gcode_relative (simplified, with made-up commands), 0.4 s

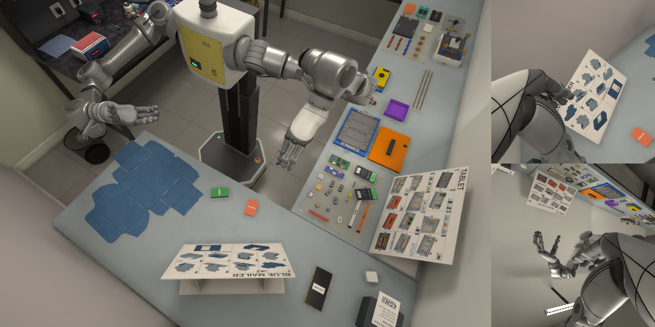R 555 128 557, -8 73 68, -65 48 -59, 104, tips 9 -10 133, 25 112 135, 7 113 135, -11 113 131. L 360 552 497, 0 0 -100, -100 0 0, 104, tips 9 10 133, 25 -112 135, 6 -113 135, -11 -113 131. Base. Camera 753 657 1092, -40 -28 -87, -57 82 0

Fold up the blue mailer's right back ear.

T1 G91 G1 X74.9 Y-9.6 Z-8.8 A17.2 B39.7 C9.8 S103.7
T2 G91 G1 X0.1 Y-0.3 Z0.1
